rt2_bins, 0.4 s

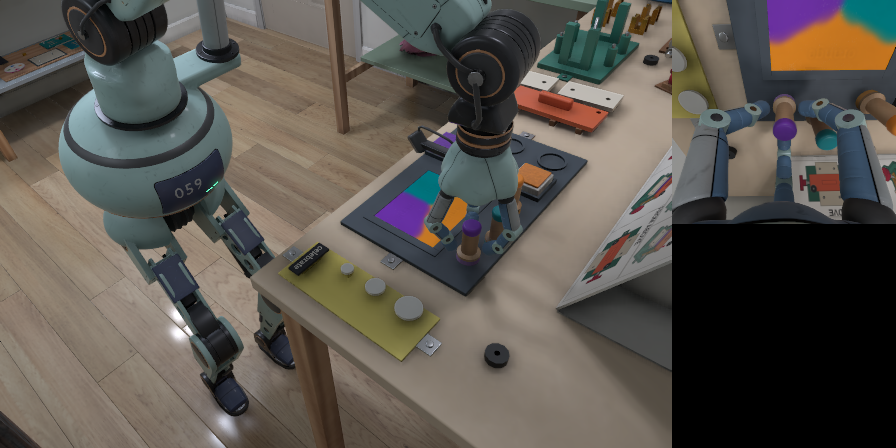R 574 121 44, 0 0 -100, 48 88 0, 39, tips 0 -27 146, 24 14 146, -23 14 146. Base. Camera 822 -320 541, -55 47 -69, 70 70 -9

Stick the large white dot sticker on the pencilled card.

0 127 128 148 128 128 128 174 128 126 128 130 130 128 126 129 128 128 128 128
